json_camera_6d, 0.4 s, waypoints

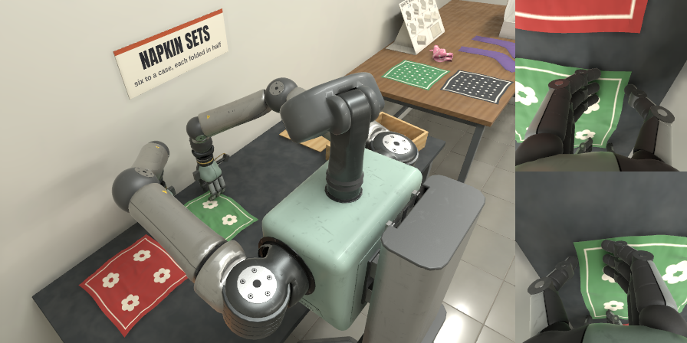R -165 79 1355, 9 77 63, 72 39 -57, 38, tips 0 -45 145, 23 10 147, 0 10 146, -23 10 147. L -300 177 1256, 10 76 64, -74 -38 56, 38, tips 0 46 145, 23 -10 147, 0 -10 147, -23 -10 147. Base. Camera 934, -9 -76 -64
{"right": {"position": [-0.165, 0.079, 1.355], "rotation": [0.683, -0.511, 0.522, 0.725, 0.387, -0.570], "gripper": 0.038, "thumb": [0.000, -0.045, 0.145], "index": [0.023, 0.010, 0.147], "middle": [0.000, 0.010, 0.146], "ring": [-0.023, 0.010, 0.147]}, "left": {"position": [-0.300, 0.177, 1.256], "rotation": [-0.668, 0.526, -0.526, -0.738, -0.377, 0.560], "gripper": 0.038, "thumb": [0.000, 0.046, 0.145], "index": [0.023, -0.010, 0.147], "middle": [0.000, -0.010, 0.147], "ring": [-0.023, -0.010, 0.147]}, "base": [0.000, 0.000, 0.000]}

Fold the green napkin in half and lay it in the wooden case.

{"right": {"position": [-0.164, 0.081, 1.357], "rotation": [0.683, -0.511, 0.522, 0.725, 0.388, -0.569], "gripper": 0.038, "thumb": [0.000, -0.046, 0.145], "index": [0.023, 0.010, 0.147], "middle": [0.000, 0.010, 0.146], "ring": [-0.023, 0.010, 0.147]}, "left": {"position": [-0.300, 0.178, 1.258], "rotation": [-0.668, 0.527, -0.526, -0.738, -0.378, 0.558], "gripper": 0.036, "thumb": [0.000, 0.041, 0.145], "index": [0.023, -0.009, 0.146], "middle": [0.000, -0.009, 0.146], "ring": [-0.023, -0.010, 0.147]}, "base": [0.000, 0.000, 0.000]}
